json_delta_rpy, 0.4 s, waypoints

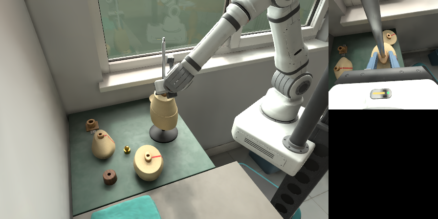R 397 394 243, 67 -29 -68, -40 -92 0, 31. Base. Camera -158 886 721, 59 -53 -61, -66 -75 0

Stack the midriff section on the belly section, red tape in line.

{"arm": {"position": {"x": -3.2, "y": 1.6, "z": 3.2}, "rotation": {"roll": 0.1, "pitch": 0.0, "yaw": 0.0}, "grip": 0.39}, "base": {"forward": -0.2, "left": 0.0, "turn_left": 0.0}}
